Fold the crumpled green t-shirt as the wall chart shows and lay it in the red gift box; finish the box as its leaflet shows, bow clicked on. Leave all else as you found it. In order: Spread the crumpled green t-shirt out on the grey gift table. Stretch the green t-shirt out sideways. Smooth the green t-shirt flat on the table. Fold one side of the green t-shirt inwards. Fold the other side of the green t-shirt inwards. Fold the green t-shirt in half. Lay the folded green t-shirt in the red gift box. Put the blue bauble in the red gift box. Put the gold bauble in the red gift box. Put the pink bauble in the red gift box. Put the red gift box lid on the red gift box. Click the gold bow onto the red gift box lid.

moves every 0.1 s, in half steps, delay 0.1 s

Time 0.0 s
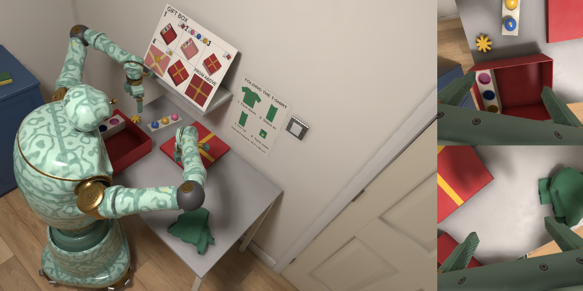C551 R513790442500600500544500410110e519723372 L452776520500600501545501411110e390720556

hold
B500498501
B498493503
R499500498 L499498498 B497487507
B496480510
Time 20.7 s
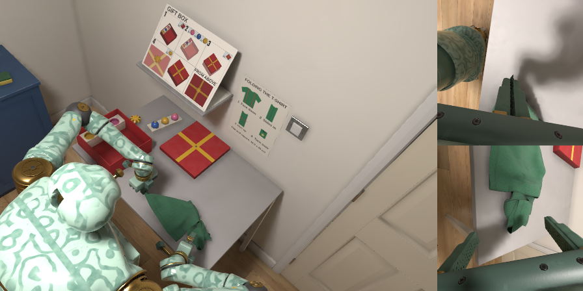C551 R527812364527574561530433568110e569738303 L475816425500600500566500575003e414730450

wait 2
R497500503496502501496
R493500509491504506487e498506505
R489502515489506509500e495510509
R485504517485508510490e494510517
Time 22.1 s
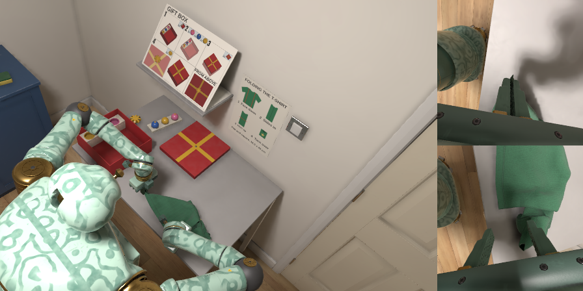C551 R519816375513595527555470578056e564736322 L475816425500600500567500575003e414730450

R485518521479510513500
R486526519478510511497
R485534517480510510500
R489540515482508509500
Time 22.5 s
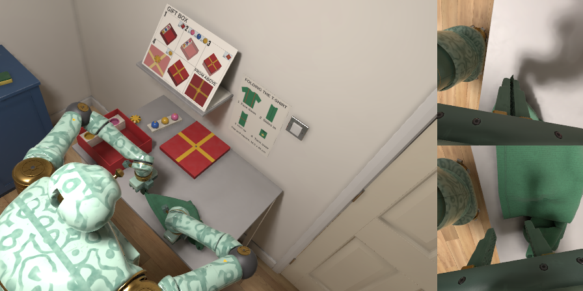C551 R516821380505599510563489577049e559738330 L475816425500600500567500575003e414730450

R492534512486506508500
R494524507491504506500
R497512503495502504500
R500502500498502501500
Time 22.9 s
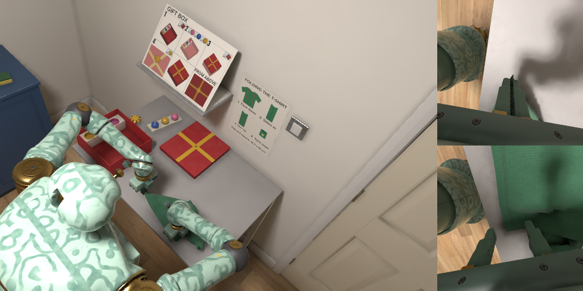C551 R515828382500600500566500575049e556741334 L475816425500600500567500575003e414730450

hold
hold
hold
R502504499
R506508498
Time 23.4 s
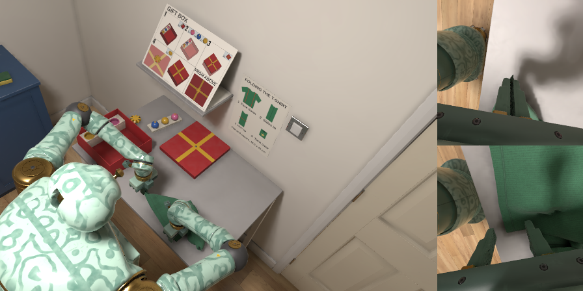C551 R515828382500600500567500574049e556742334 L475816425500600500567500575003e414730450

R506508498
R506506498
R504508499
R504508499502498499500
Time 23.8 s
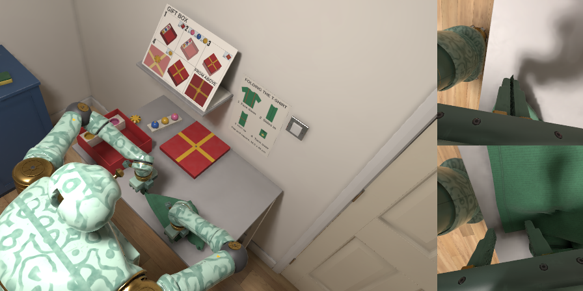C551 R516830382500600500567500574049e556743333 L475816425500600500567500575003e414730450

R502508499
R499508498500500500500
R499508498
R500508500
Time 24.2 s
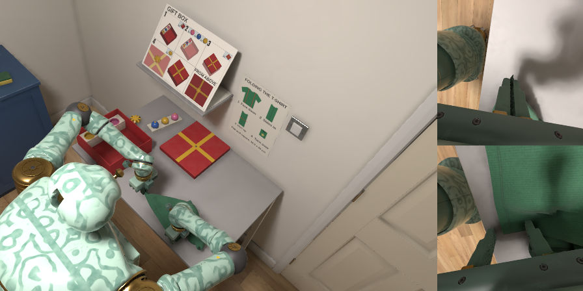C551 R516832382500600500566500575049e556744333 L475816425500600500567500575003e414730450

R500508500
R500508500
R500500500
hold
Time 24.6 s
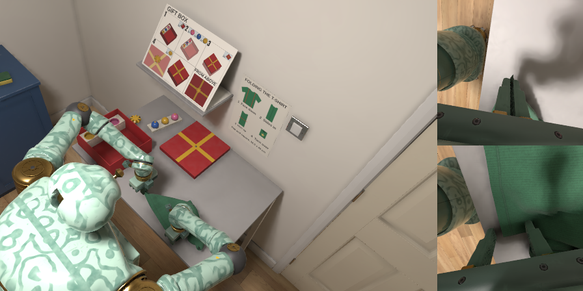C551 R516833382500600501566499575049e555745333 L475816425500600500567500575003e414730450

R500500500
hold
hold
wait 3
R499502498500500500491
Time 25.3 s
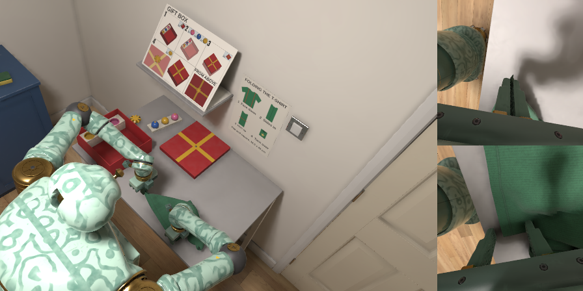C551 R516833382500600500566499575049e555745333 L475816425500600500567500575003e414730450

hold
R499502498500500500490
R499504498500500500490
R499504498498500501493
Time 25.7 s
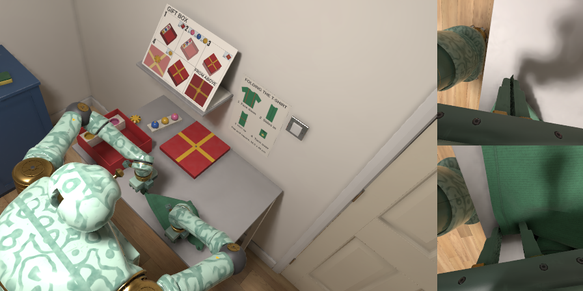C551 R516833382501600501566499575030e555745333 L475816425500600500567500575003e414730450

hold
hold
hold
R499504498500500500492
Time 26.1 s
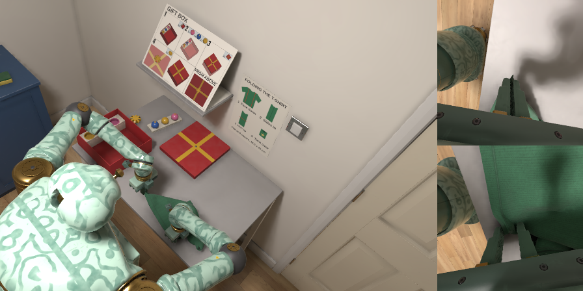C551 R516833382500600501566499575023e555745333 L475816425500600500567500575003e414730450

hold
R497504497498500501493
hold
R499506498500500500495
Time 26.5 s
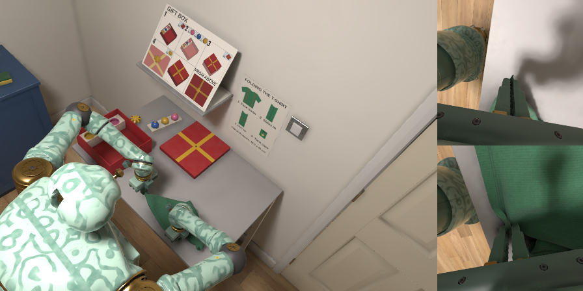C551 R516833382501600500567499575007e555745333 L475816425500600500567500575003e414730450

R499504498
hold
R499504498498500501500
hold
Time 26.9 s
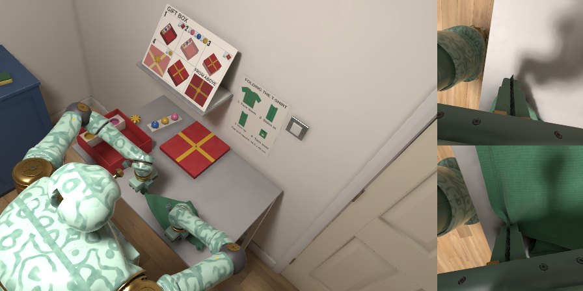C551 R516833382501600501567499575003e555745333 L475816425500600500567500575003e414730450

hold
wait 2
R504494499 L502496499
R510480498 L506490498
R516462498 L509484496
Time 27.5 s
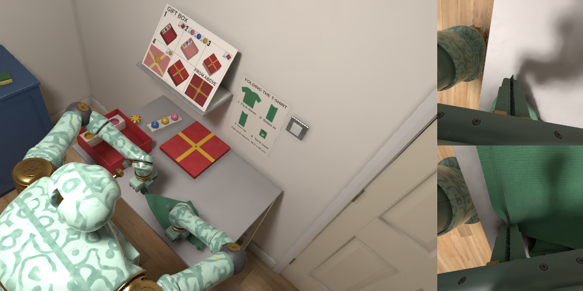C551 R517831382500600500567499575003e556743332 L475815425500600500567500575003e414729450

R521450498 L514478497
R523440499 L516472496
R525436498498500501500 L514470497
R523436497 L514468497
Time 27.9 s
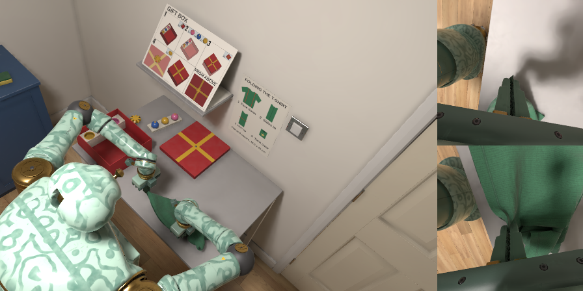C551 R523819382500600500567499575003e561735329 L478809424500600500567500575003e416726450

R521436498 L514466497
R519434499 L512464497502500499500
R517432500501500497500 L513460499503500497500
R518434501505500496500 L513458499505500496500
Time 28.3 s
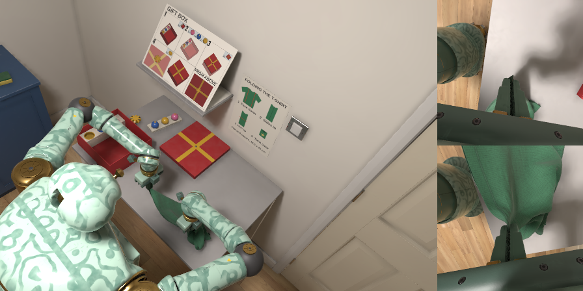C551 R527804381501600501567499575003e564724326 L482801424501600501567499575003e417722450

R518434501505500496500 L513456499507500495500
R518434501504500494500 L513454499507500495500
R515434500504500494500 L513452499505500496500
R515432500505500496500 L513450499505500496500
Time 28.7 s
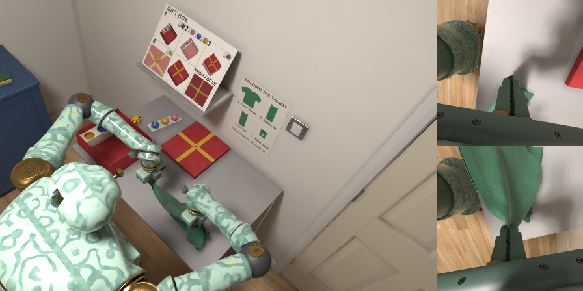C551 R531789382505600505566493574003e566715322 L485791424505600506566493574003e418716450

R516432502505500496500 L513448499507500495500
R515434500507500495500 L513444499507500495500
R515432500506500493500 L511442500505500496500
R515430500504500494500 L511440500505500496500
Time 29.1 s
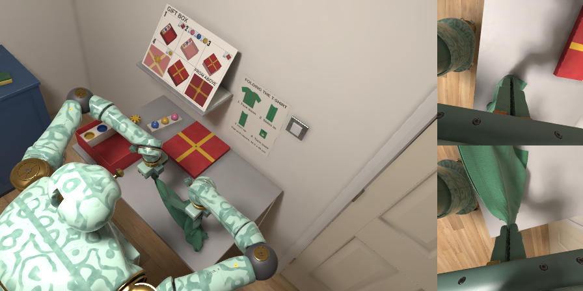C551 R534774382509599510566487574003e567705318 L487779424508599510566487574003e418709450

R514430503505500496500 L511438500507500495500
R513432501505500496500 L511436500507500495500
R513432501504500494500 L511434500504500494500
R512430502506500493500 L511432500504500494500
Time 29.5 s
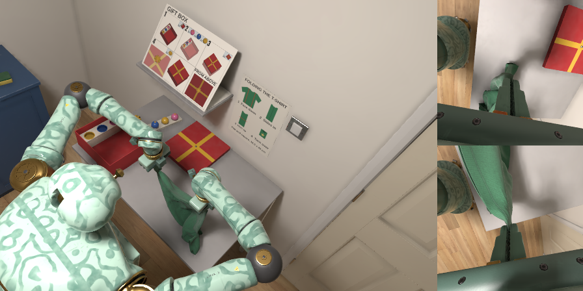C551 R537759383512598514565482574003e566696314 L490765424512598514566481573003e418702448

R512430502507500495500 L512428502507500495500
R511430500507500495500 L511426500507500495500
R511432500505500496500 L511424500507500495500
R507432501504500494500 L509422501507500495500
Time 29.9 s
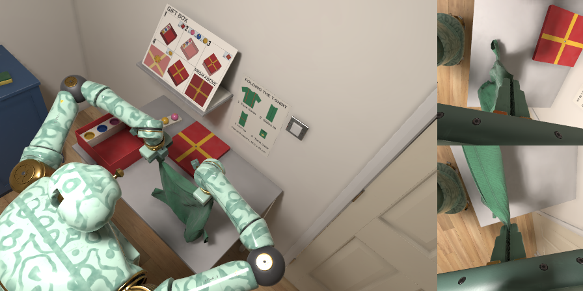C551 R540743383516597518564476573003e564688310 L493748424516597518565475572003e418693446

R505430502506500493500 L508420503507500495500
R507428501507500495500 L507418501505500496500
R507430501505500496500 L509418501505500496500
R505432502505500496500 L509418501506500493500
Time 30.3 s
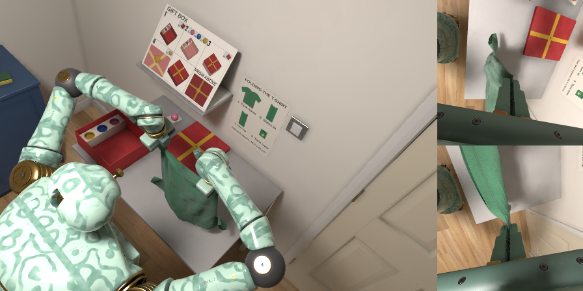C551 R542728383519596522563470571003e561681307 L495730425519596522564470571003e417683442

R503440501504500494500 L505424502
R501452502505500496500 L503440501503500497500
R501468502 L503458501503500497500
R502484499 L503478501504500499500
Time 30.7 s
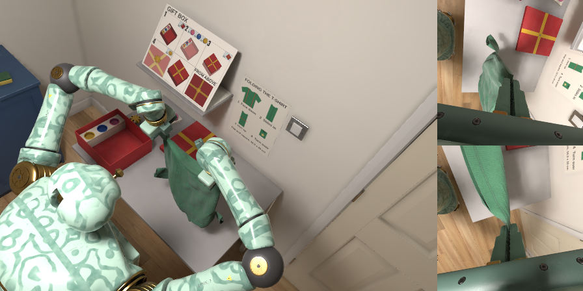C551 R542717384522594525563467571003e559676306 L496716425522594525563467570003e416677438

R500494500501500497500
hold
hold
L499498498
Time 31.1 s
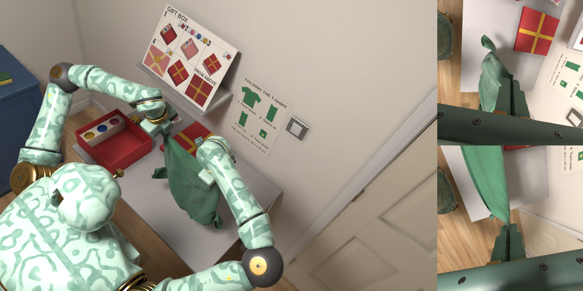C551 R542716384523594525562466570003e558676306 L496716426522594526563466570003e417676438

hold
hold
hold
hold
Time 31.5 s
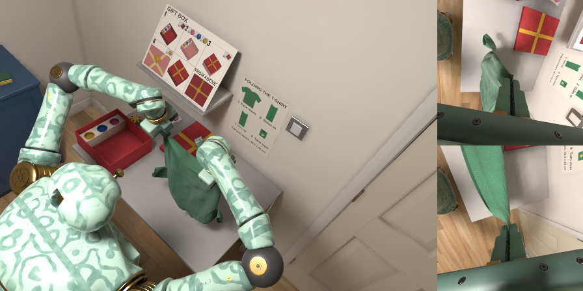C551 R542717384523594525562466570003e558676306 L496716425522594526563466570003e417676438

hold
hold
hold
hold
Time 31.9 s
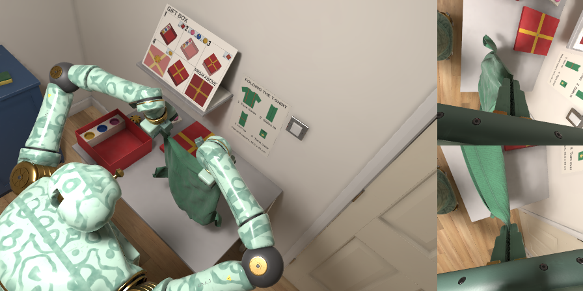C551 R542717384523594525562466570003e558676306 L496716425522594526563466570003e417676438

hold
hold
hold
hold
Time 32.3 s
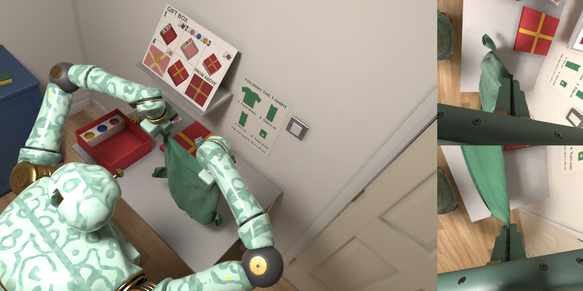C551 R542717384523594525562466570003e558676306 L496716425522594526563466570003e417676438

hold
hold
hold
hold
hold
